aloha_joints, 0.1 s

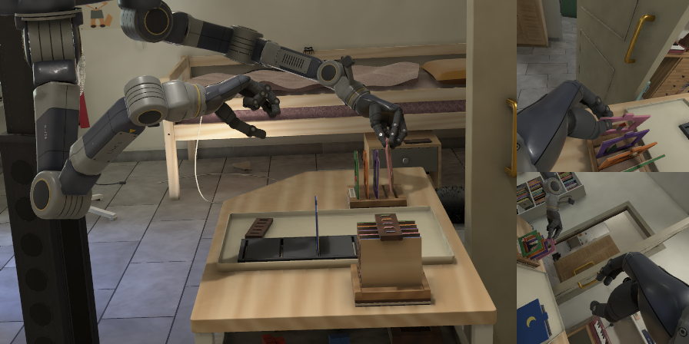R joints 60 27 -36 107 84 -72 -73, 515 -209 1112, 69 33 -64, 23 75 62, 36, tips 15 21 124, 24 72 126, 6 72 126, -10 40 66, -21 39 60. L joints 53 71 -97 69 97 -22 35, 663 216 973, 20 -70 -68, -96 -28 0, 0, tips 15 -38 125, 24 -51 126, 7 -55 125, -10 -43 56, -22 -41 51. Torso joints 641. Base. Camera 1021 -1679 1446, -32 91 -27, 95 32 -6
[0.929, 1.244, -1.693, 1.199, 1.690, -0.382, 0.607, 0.00, 0.015, -0.038, 0.125, 0.024, -0.051, 0.126, 0.007, -0.055, 0.125, -0.010, -0.043, 0.056, -0.022, -0.041, 0.051, 1.039, 0.464, -0.630, 1.861, 1.467, -1.254, -1.281, 0.38, 0.015, 0.021, 0.124, 0.024, 0.072, 0.126, 0.006, 0.072, 0.126, -0.010, 0.040, 0.066, -0.021, 0.039, 0.060, 0.641, 0.000, 0.000, 0.000]

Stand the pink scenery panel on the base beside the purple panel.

[0.929, 1.244, -1.693, 1.199, 1.690, -0.382, 0.607, 0.00, 0.020, -0.049, 0.122, 0.021, -0.043, 0.123, 0.006, -0.051, 0.124, -0.010, -0.042, 0.056, -0.021, -0.041, 0.051, 1.039, 0.464, -0.630, 1.861, 1.467, -1.254, -1.281, 0.38, 0.015, 0.021, 0.124, 0.024, 0.072, 0.126, 0.006, 0.073, 0.125, -0.010, 0.040, 0.066, -0.021, 0.039, 0.060, 0.641, 0.000, 0.000, 0.000]
